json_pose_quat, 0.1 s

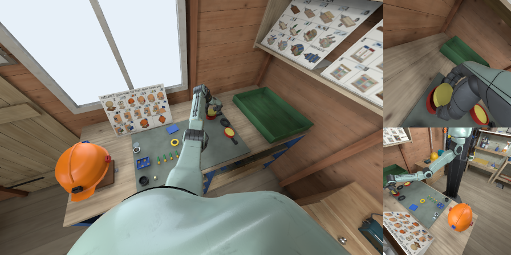R 575 -589 86, 0 0 -100, -22 -98 0, 68, tips 19 12 149, 31 99 150, 9 99 150, -13 49 78. Base. Head -36 52. Camera 91 -45 780, 50 -36 -78, -59 -81 0
{"arm": {"position": [0.575, -0.589, 0.086], "rotation": [0.001, 0.994, -0.110, 0.000], "gripper": 0.068, "thumb": [0.019, 0.012, 0.149], "index": [0.031, 0.099, 0.150], "middle": [0.009, 0.099, 0.150], "ring": [-0.013, 0.049, 0.078]}, "base": [0.000, 0.000, 0.000], "head": [-0.626, 0.902]}

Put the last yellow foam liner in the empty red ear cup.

{"arm": {"position": [0.576, -0.588, 0.083], "rotation": [0.003, 0.994, -0.110, 0.014], "gripper": 0.067, "thumb": [0.019, 0.013, 0.149], "middle": [0.009, 0.098, 0.150], "ring": [-0.013, 0.049, 0.077]}, "head": [-0.623, 0.902]}
